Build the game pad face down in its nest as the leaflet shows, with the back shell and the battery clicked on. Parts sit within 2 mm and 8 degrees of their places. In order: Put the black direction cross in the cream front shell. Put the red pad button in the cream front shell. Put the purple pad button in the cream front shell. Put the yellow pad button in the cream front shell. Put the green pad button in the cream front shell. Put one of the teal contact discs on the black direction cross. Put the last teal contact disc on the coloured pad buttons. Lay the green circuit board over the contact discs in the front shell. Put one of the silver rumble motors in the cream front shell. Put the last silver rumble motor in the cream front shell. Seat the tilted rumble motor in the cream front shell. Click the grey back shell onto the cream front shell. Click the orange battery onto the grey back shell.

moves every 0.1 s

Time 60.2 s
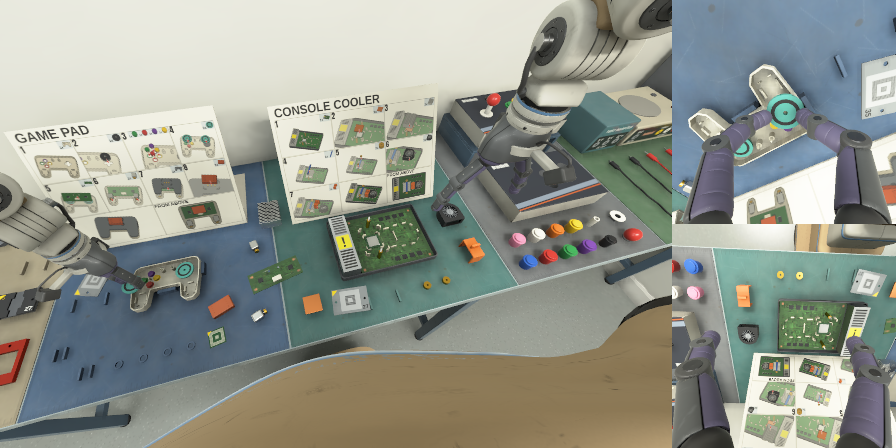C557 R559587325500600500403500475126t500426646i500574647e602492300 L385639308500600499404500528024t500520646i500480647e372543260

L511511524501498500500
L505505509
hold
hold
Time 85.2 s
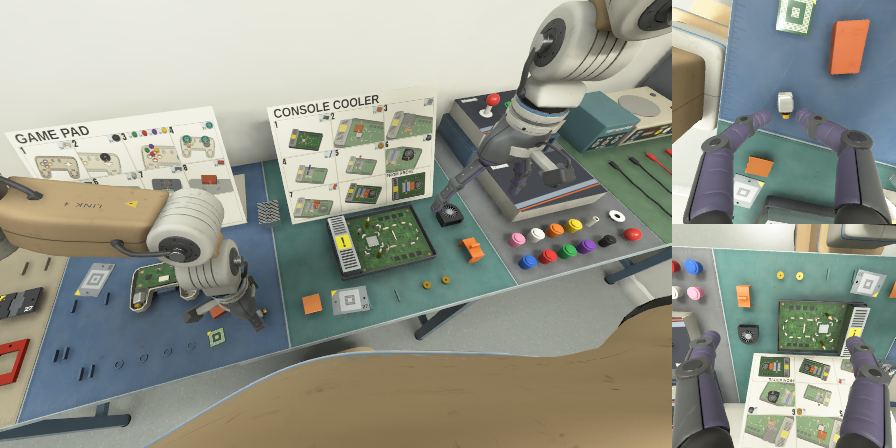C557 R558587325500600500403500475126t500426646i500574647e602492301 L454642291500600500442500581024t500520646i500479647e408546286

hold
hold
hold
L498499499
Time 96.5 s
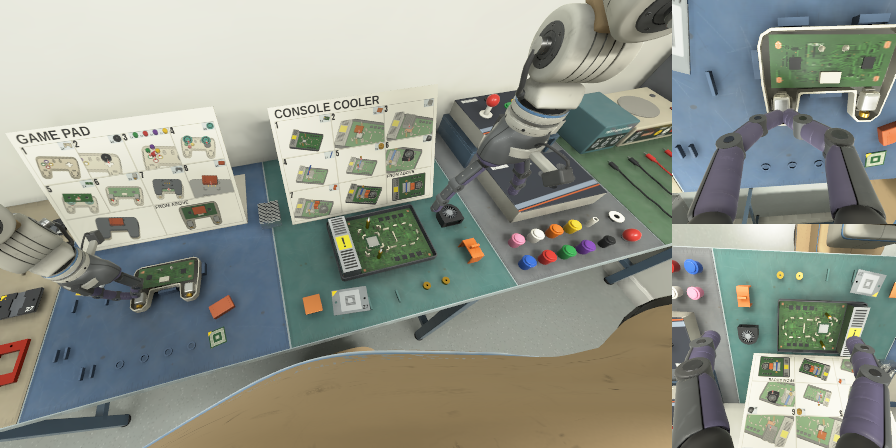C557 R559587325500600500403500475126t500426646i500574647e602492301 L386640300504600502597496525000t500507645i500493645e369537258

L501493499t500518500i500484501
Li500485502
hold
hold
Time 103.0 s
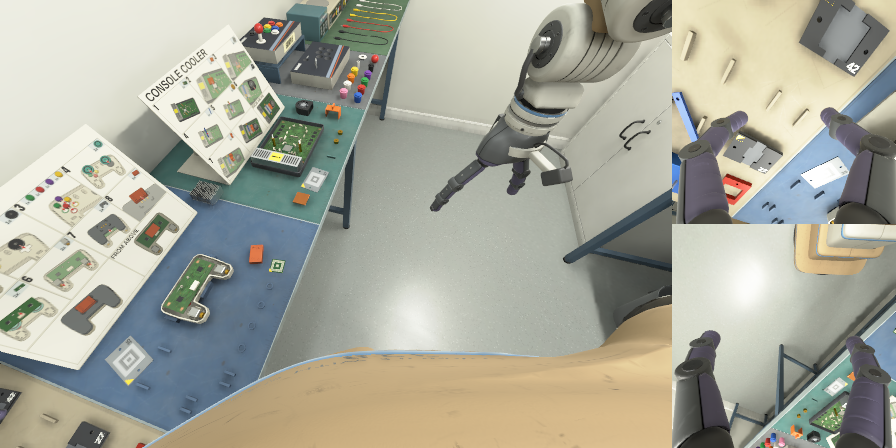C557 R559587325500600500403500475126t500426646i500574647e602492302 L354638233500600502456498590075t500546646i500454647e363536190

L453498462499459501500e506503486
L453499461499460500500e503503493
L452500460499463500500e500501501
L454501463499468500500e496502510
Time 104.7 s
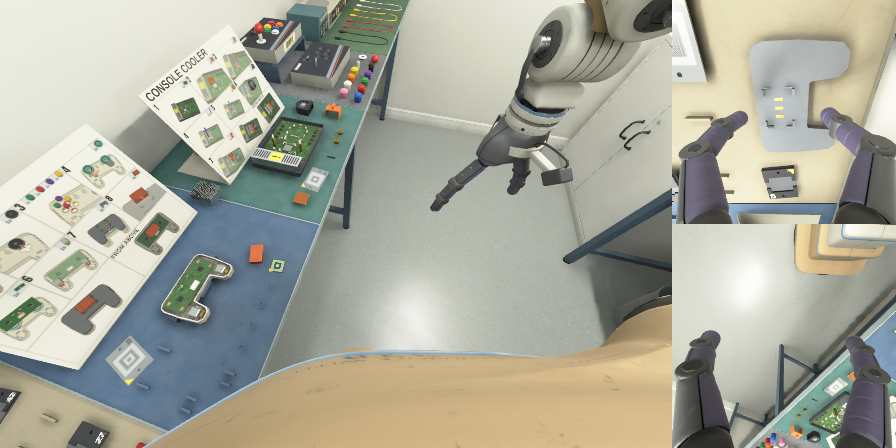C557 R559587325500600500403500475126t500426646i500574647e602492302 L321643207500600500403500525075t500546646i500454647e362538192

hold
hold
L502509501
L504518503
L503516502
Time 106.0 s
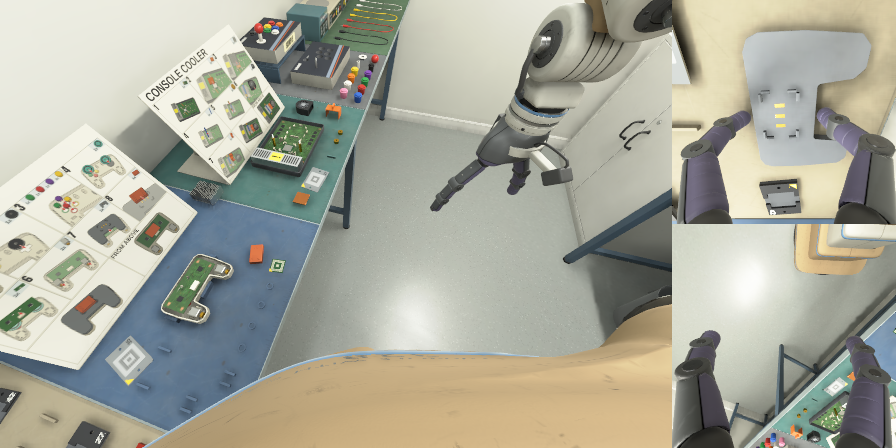C557 R559587325500600500403500475126t500426646i500574647e602492302 L321650208500600500403500525067t500542646i500458647e360539198

Lt500495500i500505500
Lt500495500i500505500
Lt500495500i500505500
Li500506499
L501499499t500490498i500516497
Lt500483496i500526494
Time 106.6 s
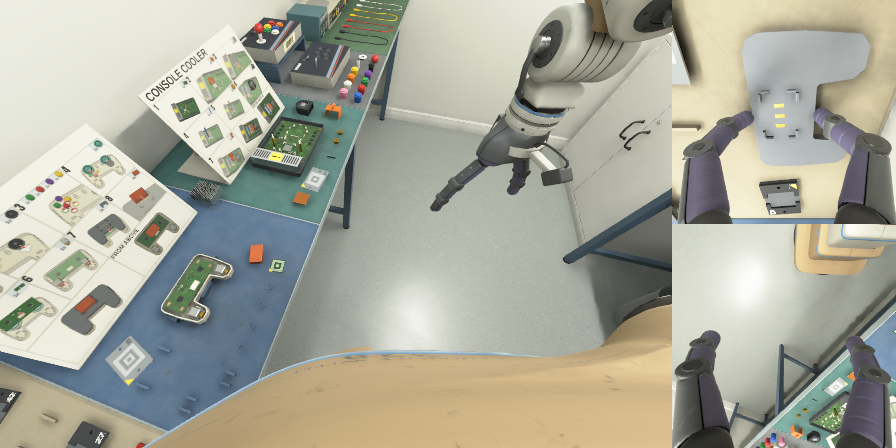C557 R559587325500600500403500475126t500426646i500574647e602492302 L321650208500600500403500525061t500539646i500461647e360539198

Lt500482496i500527494
Lt500481496i500528494
L501499499t500487498i500520496
L501499499t500492499i500512498
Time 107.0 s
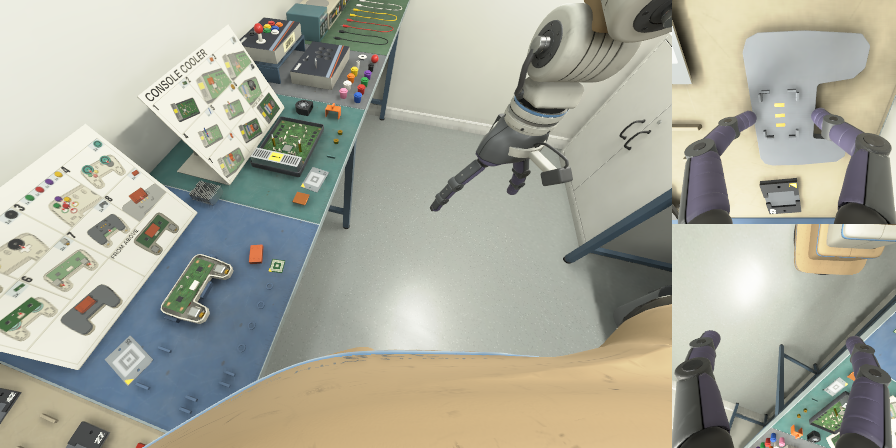C557 R559587325500600500403500475126t500426646i500574647e602492302 L321650208500600500403500525056t500536645i500464646e360539198

L501498499t500495500i500507500e499497501
L501496500e500496500
L501490500e501495495
L502481499501502500500t500494500i500510499e505493486
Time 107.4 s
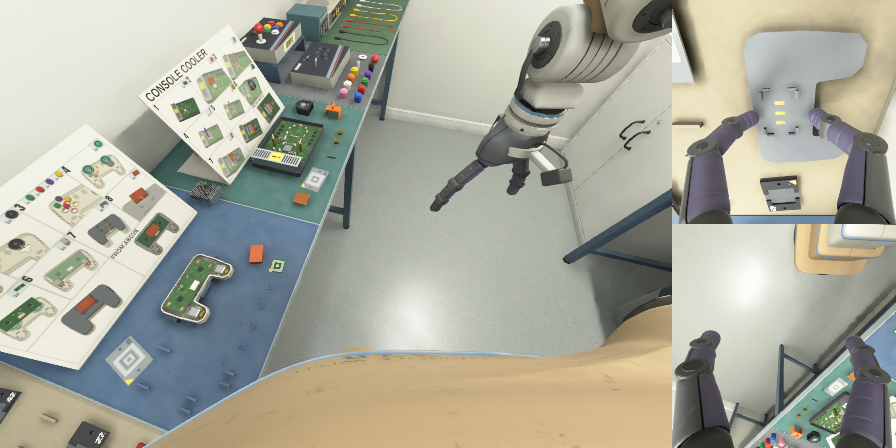C557 R559587325500600500403500475126t500426646i500574647e602492302 L321648208500600500403500525048t500532645i500468646e360538197

L506466499501509500500t500492499i500511498e508488475
L514453500500517500500t500491499i500511498
L520460500500518500500t500497501i500503501
L515482500500510500500t500498501i500501502
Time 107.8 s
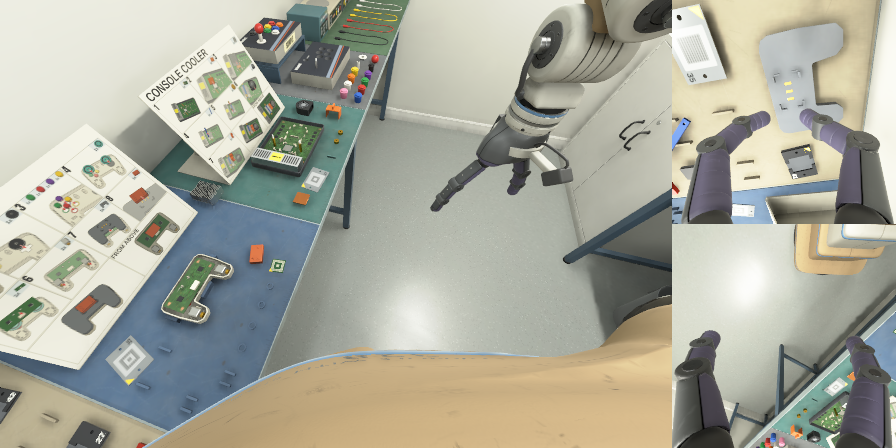C557 R559587325500600500403500475126t500426646i500574647e602492302 L326633208499600501410499543029t500524645i500479645e365532185

L505496500t500498501i500501502
Lt500496500i500503501
L501499499500500499500t500496500i500505500
L502498499t500495500i500505500
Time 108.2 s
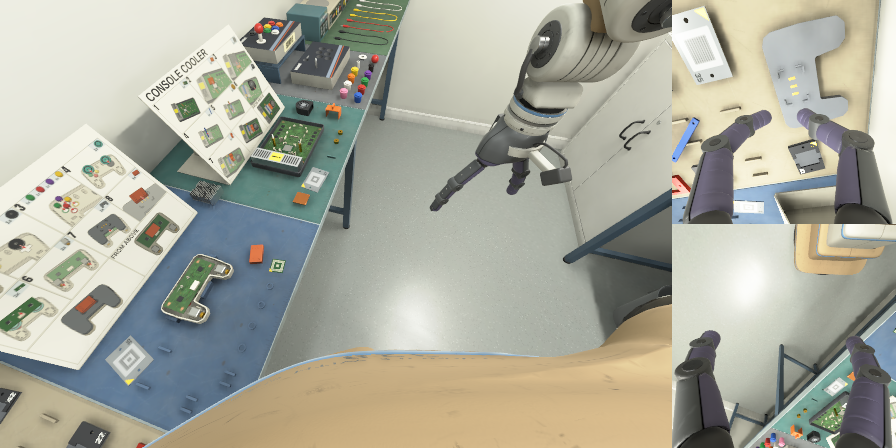C557 R559587325500600500403500475126t500426646i500574647e602492302 L327632208500600500411500545024t500521646i500480647e366531184

Lt500496500i500505500
Lt500496500i500505500
Lt500496500i500505500
Lt500496500i500505500
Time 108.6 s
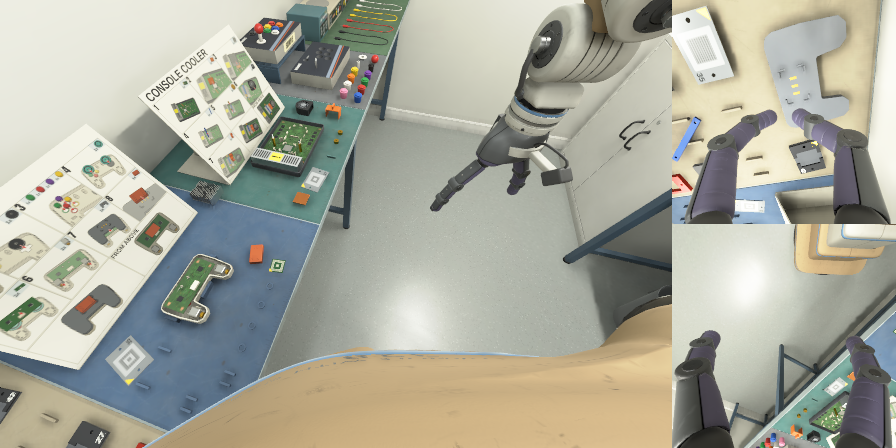C557 R559587325500600500403500475126t500426646i500574647e602492302 L327632208500600500411500545013t500516646i500486647e365531184

L501498499t500511500i500487500
L501496499t500525500i500474500
Lt500530500i500468500
hold
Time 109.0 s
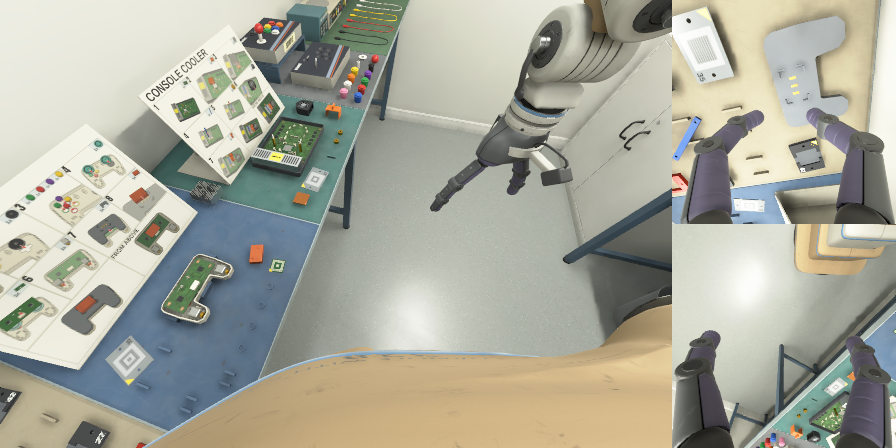C557 R559587325500600500403500475126t500426646i500574647e602492302 L327631208500600500411500545053t500536646i500466647e366531184

hold
hold
hold
L494508499500495500500
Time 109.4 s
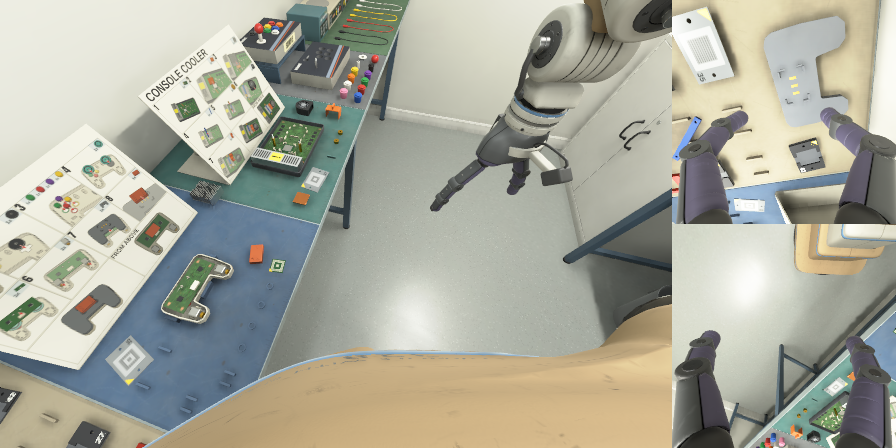C557 R559587325500600500403500475126t500426646i500574647e602492302 L327631208500600500411500545075t500546646i500454647e366531184

L487519499500490500500
L487524500500486500500
L491523500500485501500
L496513500500490501500
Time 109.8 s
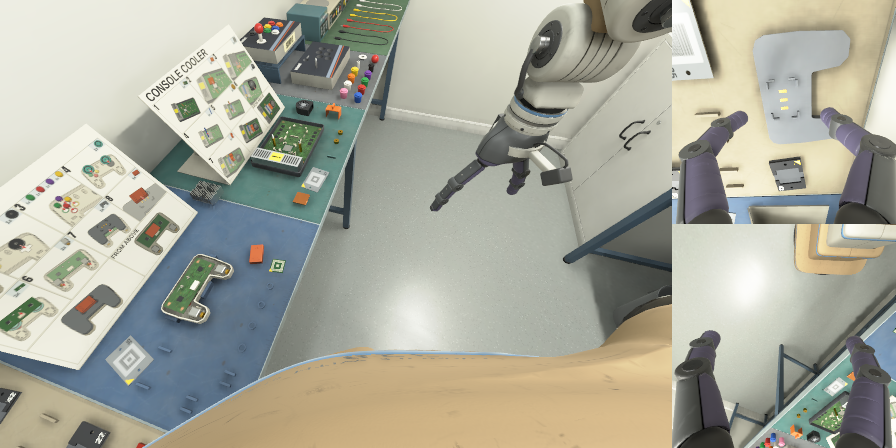C557 R559587325500600500403500475126t500426646i500574647e602492302 L322641208501600500404501528075t500546646i500454647e362535193

hold
L501498499
hold
L501500499
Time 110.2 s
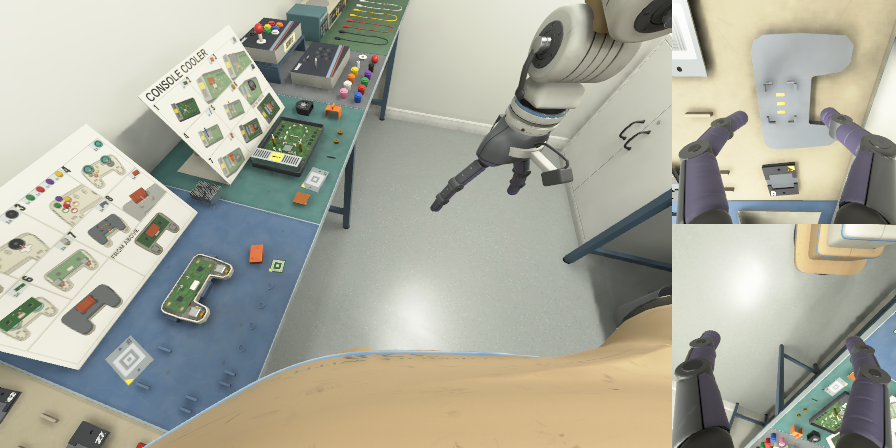C557 R559587325500600500403500475126t500426646i500574647e602492302 L321642208500600500403500525075t500546646i500454647e361536194

L501509499
L501517499
L501516499
L502511499
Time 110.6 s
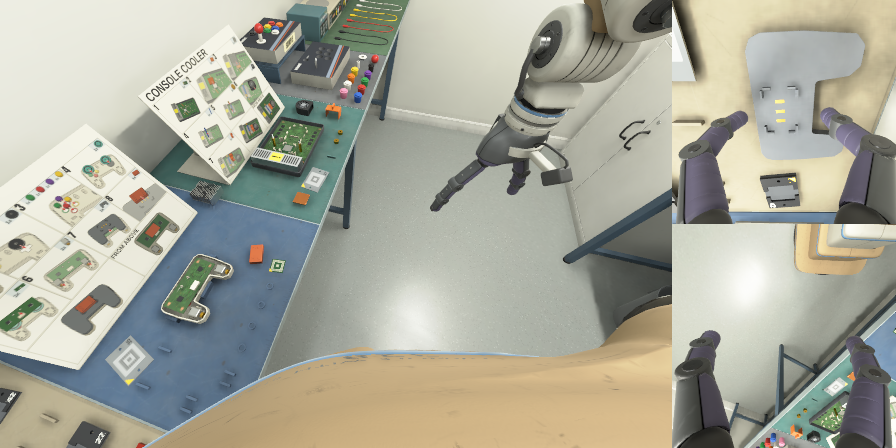C557 R559587325500600500403500475126t500426646i500574647e602492302 L321649208500600500403500525075t500546646i500454647e360538198

L502504499
hold
hold
Lt500495500i500505500
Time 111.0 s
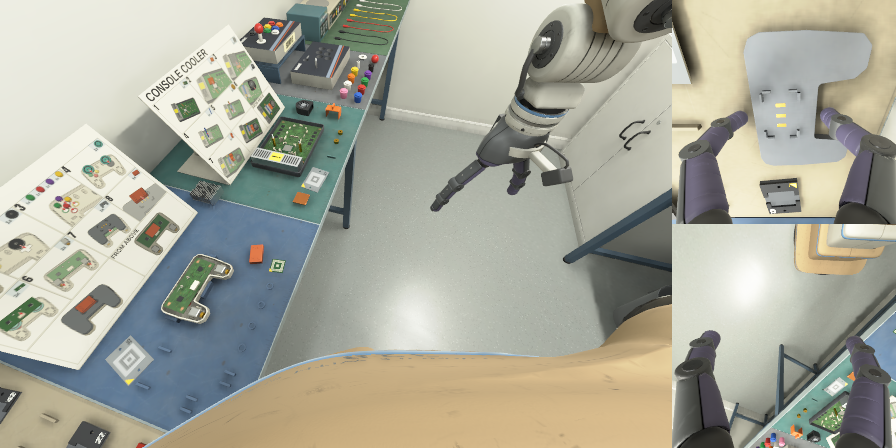C557 R559587325500600500403500475126t500426646i500574647e602492302 L321650208500600500403500525075t500546646i500454647e360538199

hold
Lt500495500
Lt500495500i500505500
Lt500495500i500505500
Lt500495500i500505500
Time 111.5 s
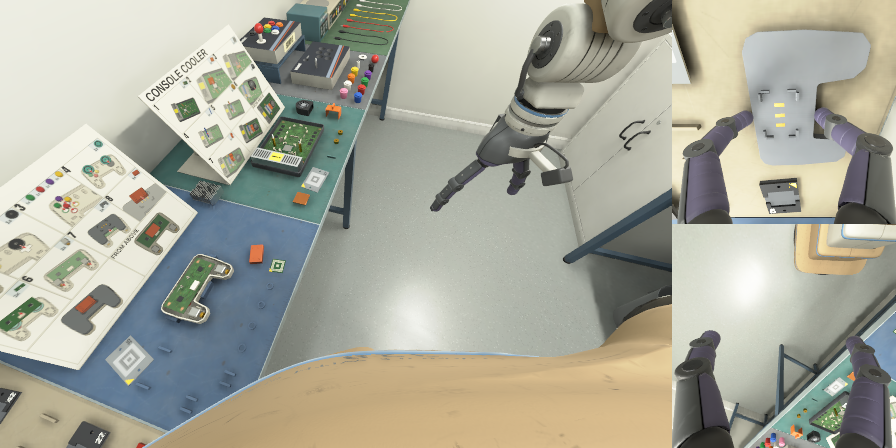C557 R559587325500600500403500475126t500426646i500574647e602492302 L321650208500600500403500525062t500539646i500461647e360538199

Lt500497499i500505499
Lt500490498i500515497
Lt500484497i500523495
Lt500490499i500515498
Lt500496500i500506500
Li500505500
hold
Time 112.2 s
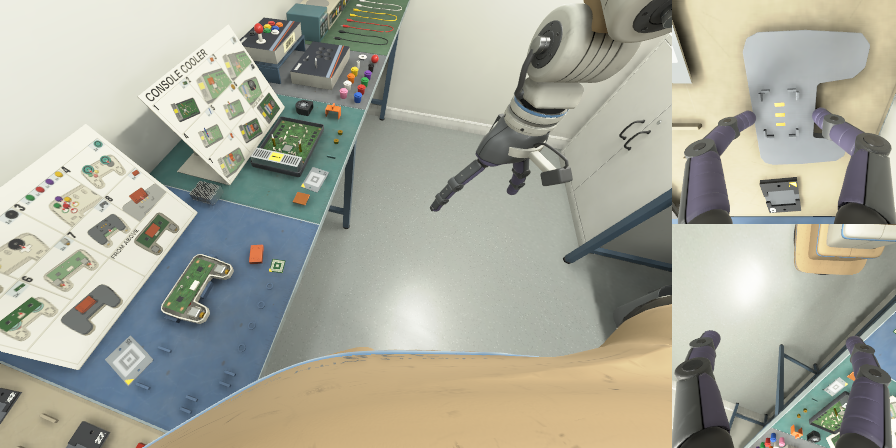C557 R559587325500600500403500475126t500426646i500574647e602492302 L321650208500600500403500525058t500537646i500463646e360538199

L501498500
L501496500
L501490499500501500500t500493499i500509499
L502480499500503500500i500509499e502490489
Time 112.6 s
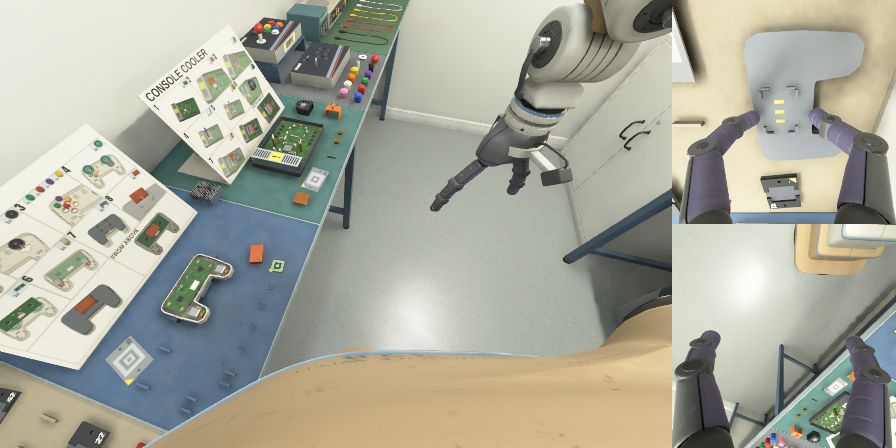C557 R559587325500600500403500475126t500426646i500574647e602492302 L321647208500600500403500526047t500532645i500469646e360537197

L506465499500509500500t500493500i500509499
L513454500500516500500t500493499i500510498
L519462500500517500500t500497501i500503501
L515480499500511500500t500497501i500502502
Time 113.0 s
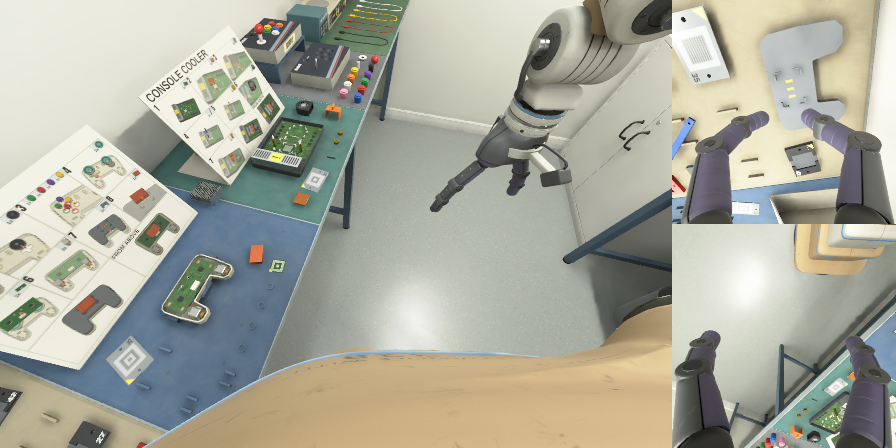C557 R559588325500600500403500475126t500426646i500574647e602492302 L326632208499600500411499545033t500526645i500476645e364530186

L506495500t500498501i500501502
Lt500496501i500504501
Lt500496500i500505500
Lt500495500i500505500
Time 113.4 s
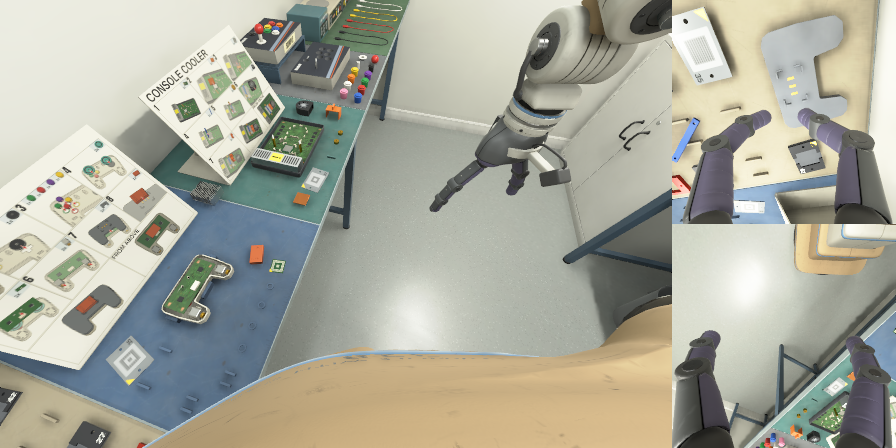C557 R559588325500600500403500475126t500426646i500574647e602492302 L327632208500600500411500546025t500522646i500480647e365529185

Lt500495500i500506500
Lt500495500i500505500
Lt500495500i500506500
Lt500501500i500499500
